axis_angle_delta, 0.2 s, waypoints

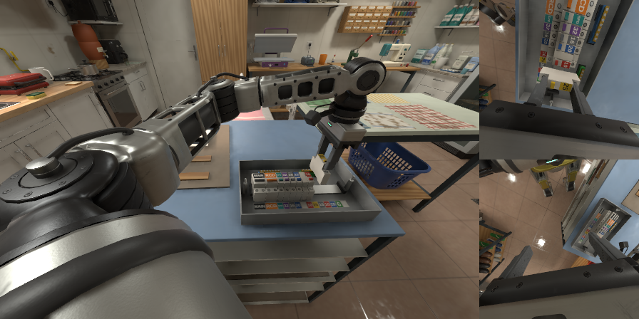R 279 -42 443, 0 0 -100, 0 100 0, 110. L 505 162 143, 0 0 -100, 64 77 0, 43. Base. Head 48 39. Camera 97 64 422, 52 58 -63, 74 -67 0

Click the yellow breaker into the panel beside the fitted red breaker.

right position: 0.0 0.0 0.0
left position: 0.0 0.1 -0.9; gripper: 3.4
base: 0.0 0.0 0.0
head: 0.0 -0.1
